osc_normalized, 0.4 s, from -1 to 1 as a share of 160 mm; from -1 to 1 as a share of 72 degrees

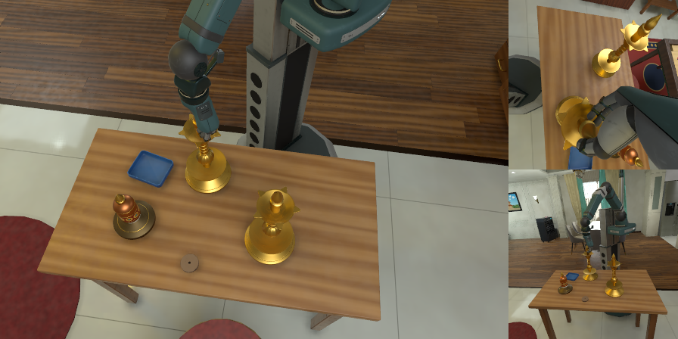R 61 -486 292, -59 9 -80, 79 -13 -60, 36, tips 15 21 124, 22 73 125, 4 71 126. Base. Camera 565 -776 1033, -35 35 -87, 67 74 2

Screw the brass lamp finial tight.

[-0.002, -0.008, -0.001, 0.000, 0.000, -0.283, 0.66, 0.012, 0.125, -0.035, -0.002, -0.086, -0.023, 0.005, -0.028, -0.012, 0.000, 0.000, 0.000]
